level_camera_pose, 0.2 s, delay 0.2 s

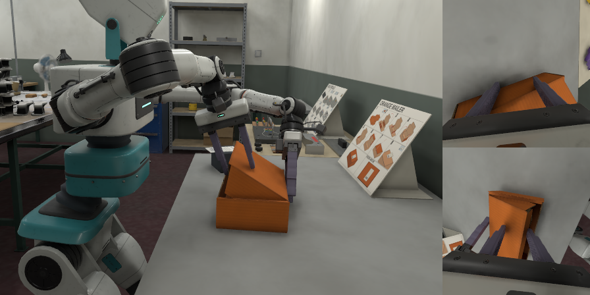R 52 279 1013, 31 94 16, -95 30 11, 58. L 200 375 1073, -6 87 -50, -10 -50 -86, 90. Base. Camera 421, 1 22 97, 100 -2 0
R513570503531594516405530511058 L550594518494587450490450414090 B500500500

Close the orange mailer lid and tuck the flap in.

R508579504527595518404525512074
